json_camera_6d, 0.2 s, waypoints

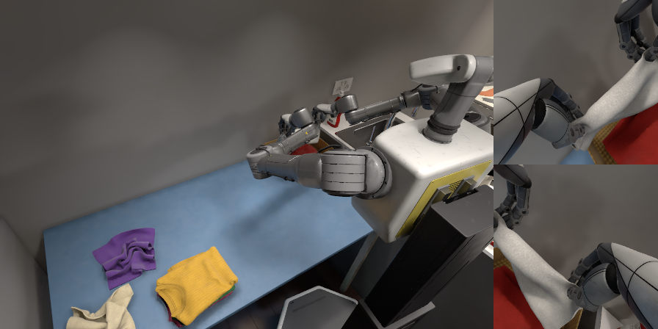R 367 -219 1573, -17 65 74, -64 -64 42, 1, tips 18 45 132, 25 63 135, 6 63 135, -11 58 131. L 205 -160 1495, -11 63 77, 29 76 -59, 8, tips 17 -42 133, 25 -66 135, 6 -67 136, -11 -60 132. Base. Camera 1081, 5 -75 -66
{"right": {"position": [0.367, -0.219, 1.573], "rotation": [-0.748, 0.405, -0.526, -0.643, -0.640, 0.421], "gripper": 0.001, "thumb": [0.018, 0.045, 0.132], "index": [0.025, 0.063, 0.135], "middle": [0.006, 0.063, 0.135], "ring": [-0.011, 0.058, 0.131]}, "left": {"position": [0.205, -0.160, 1.495], "rotation": [0.952, -0.155, 0.262, 0.285, 0.758, -0.587], "gripper": 0.008, "thumb": [0.017, -0.042, 0.133], "index": [0.025, -0.066, 0.135], "middle": [0.006, -0.067, 0.136], "ring": [-0.011, -0.060, 0.132]}, "base": [0.000, 0.000, 0.000]}

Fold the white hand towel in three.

{"right": {"position": [0.366, -0.219, 1.572], "rotation": [-0.748, 0.405, -0.527, -0.643, -0.640, 0.421], "gripper": 0.000, "thumb": [0.019, 0.063, 0.124], "index": [0.022, 0.050, 0.130], "middle": [0.006, 0.056, 0.132], "ring": [-0.011, 0.058, 0.131]}, "left": {"position": [0.204, -0.160, 1.493], "rotation": [0.953, -0.154, 0.262, 0.284, 0.758, -0.587], "gripper": 0.000, "thumb": [0.019, -0.062, 0.125], "index": [0.023, -0.051, 0.130], "middle": [0.006, -0.058, 0.132], "ring": [-0.011, -0.060, 0.131]}, "base": [0.000, 0.000, 0.000]}
